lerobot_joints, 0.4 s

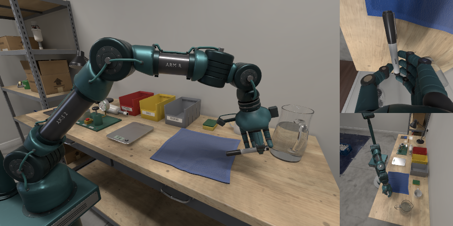R joints 59 40 64 1 55 -76, 416 -654 125, 17 -30 -94, 95 30 8, 12, tips 0 -16 144, 35 11 146, 12 13 146, -12 15 147, -35 5 144. Camera -130 -651 423, 79 50 -35, 53 -85 -2
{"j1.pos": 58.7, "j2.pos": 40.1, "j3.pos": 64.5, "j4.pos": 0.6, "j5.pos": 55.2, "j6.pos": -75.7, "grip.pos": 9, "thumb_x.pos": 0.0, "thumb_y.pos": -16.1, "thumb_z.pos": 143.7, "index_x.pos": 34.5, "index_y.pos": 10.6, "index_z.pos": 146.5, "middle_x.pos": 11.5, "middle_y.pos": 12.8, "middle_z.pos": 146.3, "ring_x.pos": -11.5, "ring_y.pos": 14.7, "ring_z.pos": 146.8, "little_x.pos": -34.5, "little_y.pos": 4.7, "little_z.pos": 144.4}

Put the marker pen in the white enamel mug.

{"j1.pos": 52.3, "j2.pos": 31.1, "j3.pos": 78.5, "j4.pos": -0.1, "j5.pos": 34.0, "j6.pos": -83.5, "grip.pos": 0, "thumb_x.pos": 0.0, "thumb_y.pos": -7.0, "thumb_z.pos": 139.9, "index_x.pos": 34.5, "index_y.pos": 6.7, "index_z.pos": 144.7, "middle_x.pos": 11.5, "middle_y.pos": 8.7, "middle_z.pos": 144.9, "ring_x.pos": -11.5, "ring_y.pos": 7.4, "ring_z.pos": 144.3, "little_x.pos": -34.5, "little_y.pos": 4.7, "little_z.pos": 144.2}
